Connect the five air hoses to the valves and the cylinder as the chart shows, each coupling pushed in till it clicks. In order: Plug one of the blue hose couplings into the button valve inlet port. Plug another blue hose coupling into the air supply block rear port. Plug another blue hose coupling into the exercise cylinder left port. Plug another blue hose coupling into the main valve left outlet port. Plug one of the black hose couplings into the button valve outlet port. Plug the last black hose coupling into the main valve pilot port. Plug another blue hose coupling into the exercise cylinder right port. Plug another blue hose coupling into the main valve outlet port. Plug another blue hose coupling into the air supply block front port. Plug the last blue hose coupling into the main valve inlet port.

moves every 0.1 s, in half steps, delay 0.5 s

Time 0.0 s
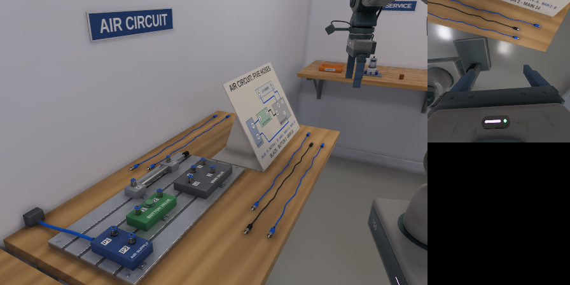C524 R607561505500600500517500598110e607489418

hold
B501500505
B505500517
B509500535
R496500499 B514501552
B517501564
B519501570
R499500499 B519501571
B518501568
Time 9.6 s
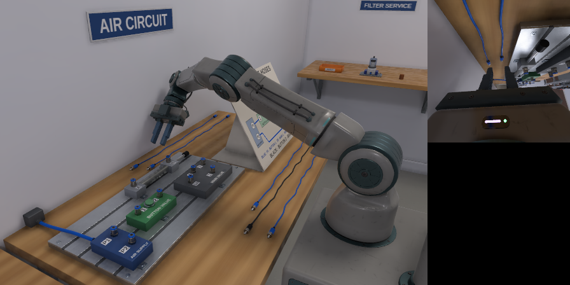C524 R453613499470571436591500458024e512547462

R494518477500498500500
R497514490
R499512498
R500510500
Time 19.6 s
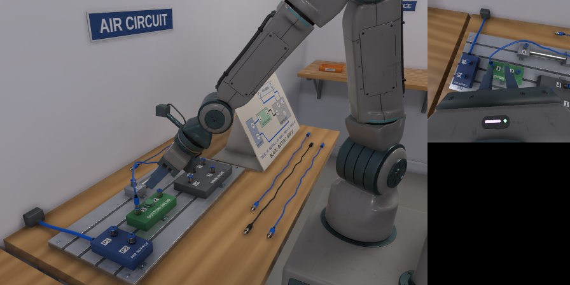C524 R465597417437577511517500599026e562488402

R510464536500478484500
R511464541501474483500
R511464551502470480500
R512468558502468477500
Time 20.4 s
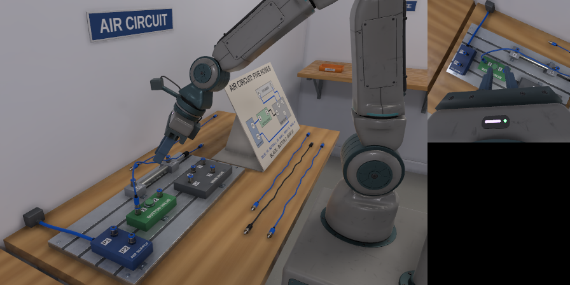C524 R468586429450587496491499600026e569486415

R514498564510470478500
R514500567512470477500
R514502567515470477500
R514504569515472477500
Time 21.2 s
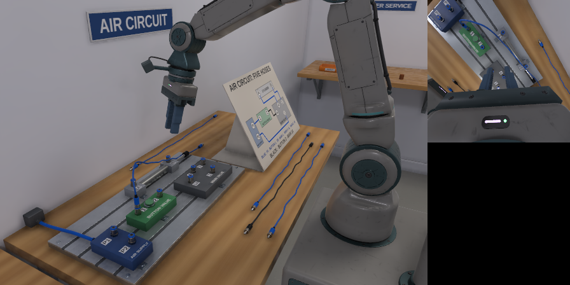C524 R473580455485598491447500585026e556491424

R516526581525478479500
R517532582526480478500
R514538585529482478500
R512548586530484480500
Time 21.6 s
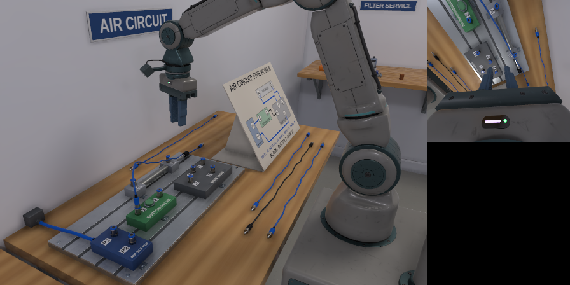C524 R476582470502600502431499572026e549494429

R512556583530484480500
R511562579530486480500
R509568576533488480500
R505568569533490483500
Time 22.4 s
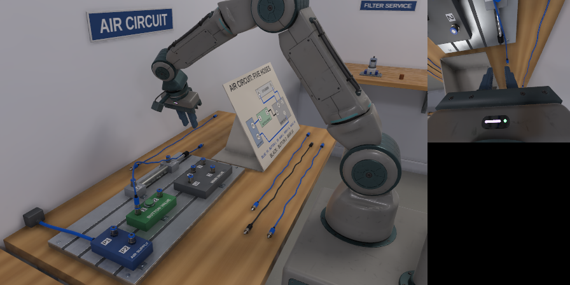C524 R482599505526587543414500551026e530507436

hold
hold
hold
R506510510
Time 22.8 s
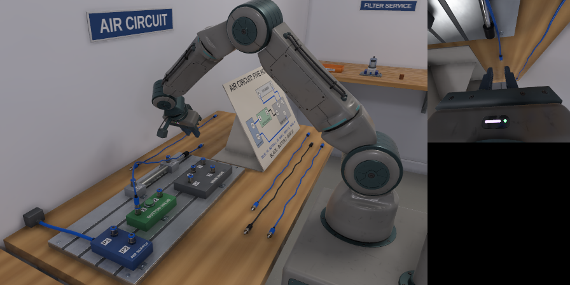C524 R483612516531574560411500546026e519516436

R511520522502502499500
R518528534
R519534539
R521536537
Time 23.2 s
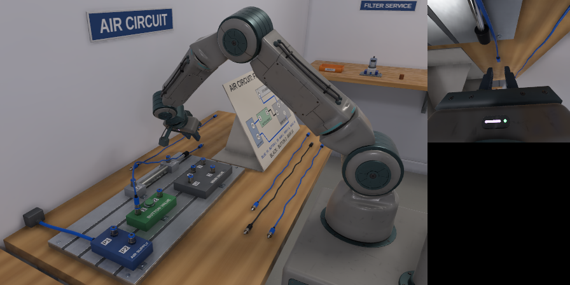C524 R483614518531571563411500545026e518518435

R516536528
R510528518
R505520509
R501514504
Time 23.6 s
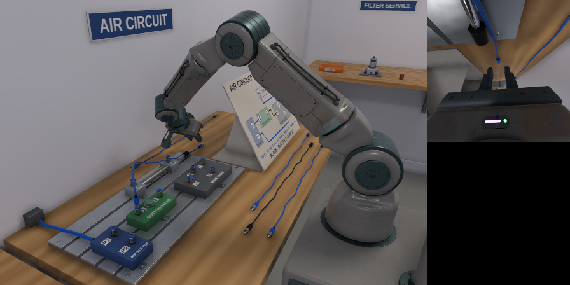C524 R486618523532570563411500546026e516521439

R498510501
R500508500
R500512500
hold
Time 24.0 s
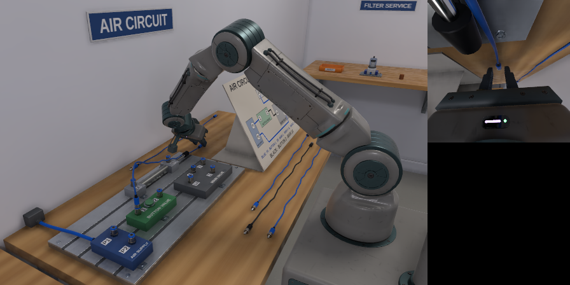C524 R489625528532571563411500546026e514525442

hold
R500512500498500501475
hold
hold
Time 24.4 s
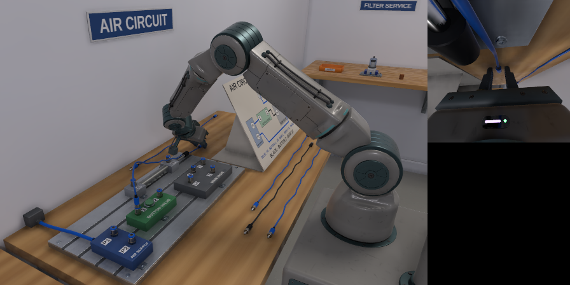C524 R489626529533570563411500546026e514526442

hold
R493504501
R492488496497500503500
R491466489495502504500
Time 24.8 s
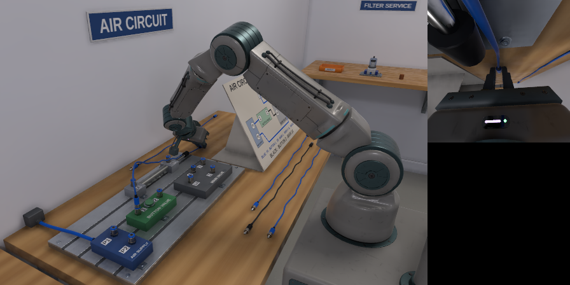C524 R489626528533570563411500546011e513526442

R495442478492506506500
R493426467486512509500
R491418455481516511500
R488414445477520514500
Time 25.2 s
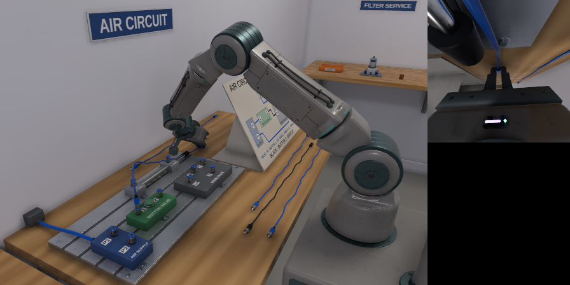C524 R489626528533570563411500546011e514526442

R486416433477524516500
R480424423476524518500
R478434414475526521500
R475442411475526521500
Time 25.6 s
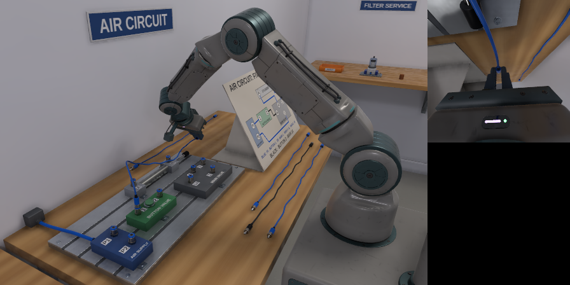C524 R487612522532578554415499553011e522515441

R475452408478528521500
R473462405478528521500
R472470404480526522500
R469480404481526524500
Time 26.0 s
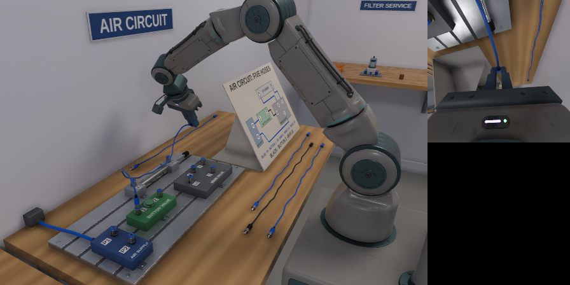C524 R483596506529589534425498566011e531507438

R470488402482528525500
R470492402485528526500
R472496404485526526500
R470498405486526527500
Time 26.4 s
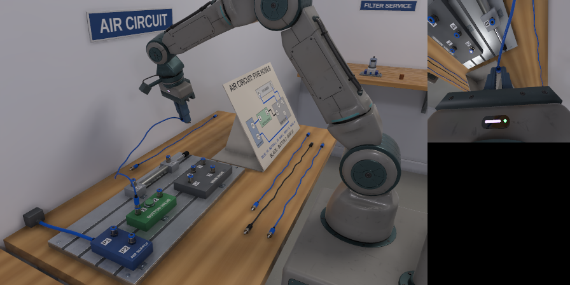C524 R477587487519597516440499580011e538501434

R467500405488526529500
R469500404490526529500
R469502404490526529500
R470502405492526528500
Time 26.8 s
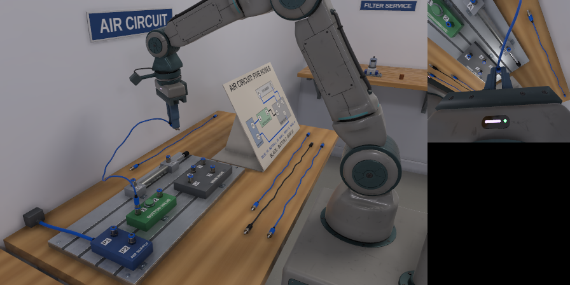C524 R471585466503600503457499590010e544496428

R470502405493526529500
R469504404496526529500
R469506404496526529500
R469510406499526530500
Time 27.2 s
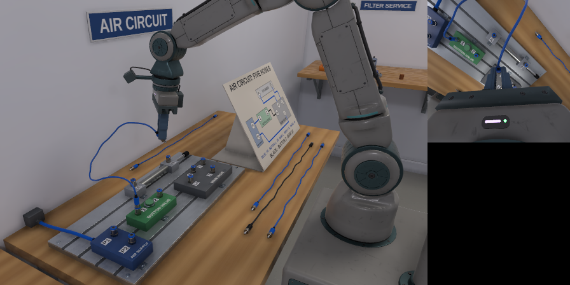C524 R464585446482598497476499597010e552492421

R470514411499526530500
R473518418499524527500
R479520437500518521500
R483520452501516517500
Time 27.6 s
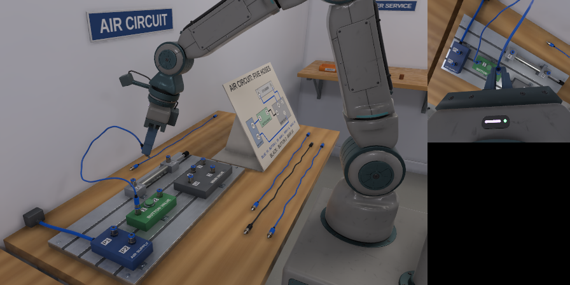C524 R458586426462593499495499600010e557489415

R485520458502514514500
R487522456502514514500
R488528461502514514500
R488528461502514514500
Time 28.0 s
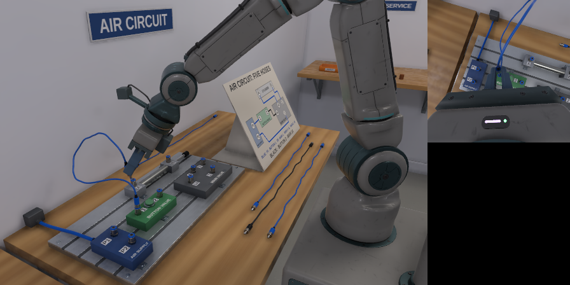C524 R452590410446584507512499599010e557489406

R487528459503514513500
R486528462503514513500
R490520472502512512500
R494510487
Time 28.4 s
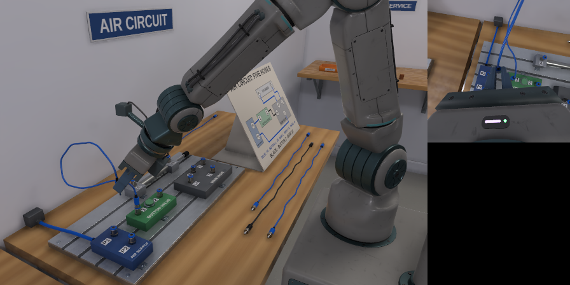C524 R450595401439578515522499597010e554492391

R499502498501502502500
hold
hold
hold
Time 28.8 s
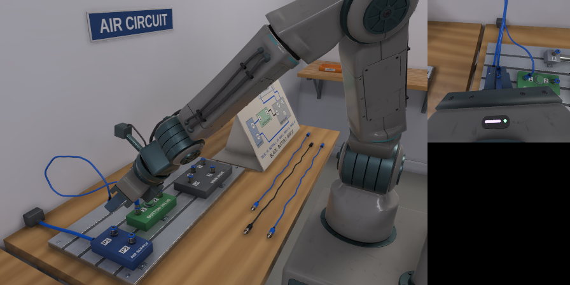C524 R447600394434572521530500595010e552499373

R501500502
hold
hold
hold
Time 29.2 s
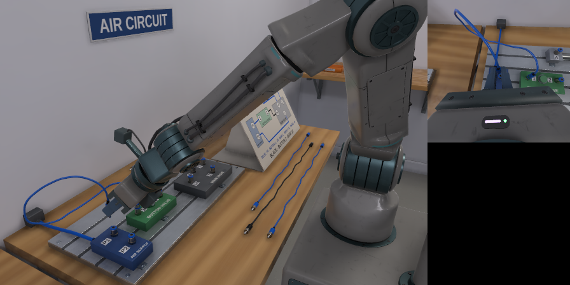C524 R447600393433571523532500595010e552502366

hold
hold
R503510503
R505520503
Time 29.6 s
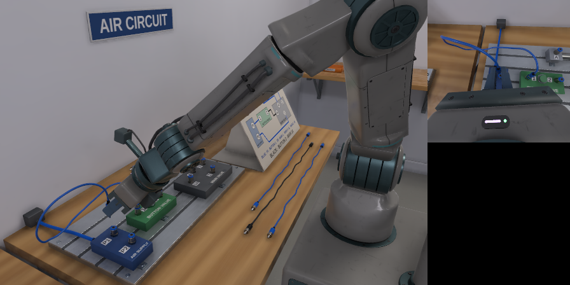C524 R447600393433571523532500595010e553502366

R504526502
R501526502
R501522502
R501520502
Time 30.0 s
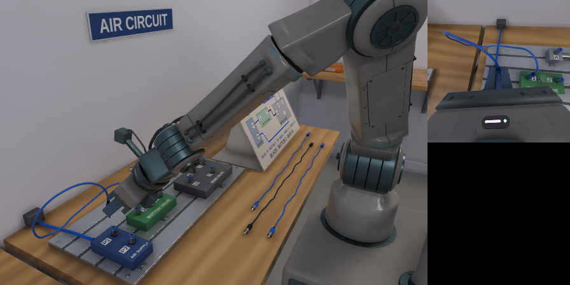C524 R447601394433571523532500595010e552502366

R500518500
R500518500
R500522500
R500526500
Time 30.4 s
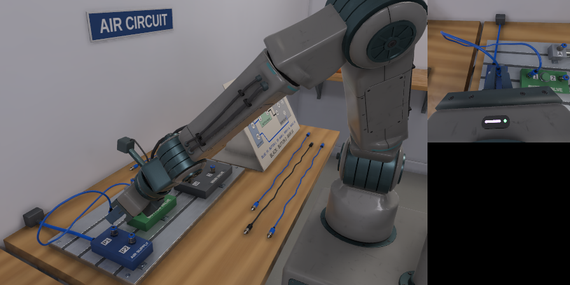C524 R447606394433571523532499595010e550506362

R498524501
hold
R500512500
R500506500
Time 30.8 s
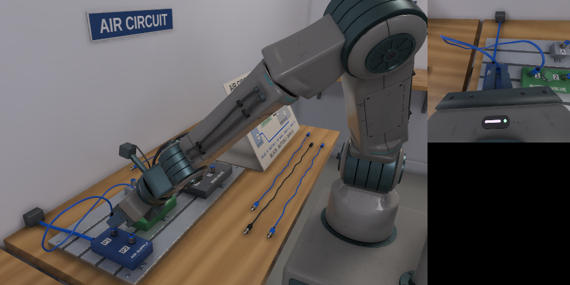C524 R448608394432570523532500595010e549508358

hold
hold
R500500500500500500500
hold
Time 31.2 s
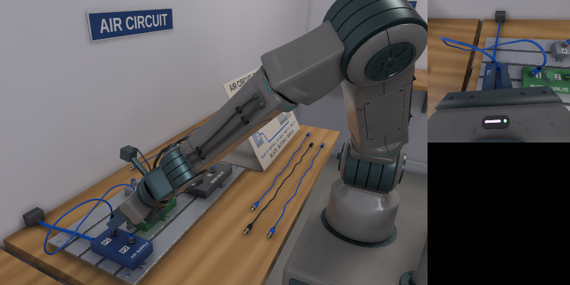C524 R448609394432570523532500595010e549509357

hold
hold
R500500500500500500516
hold
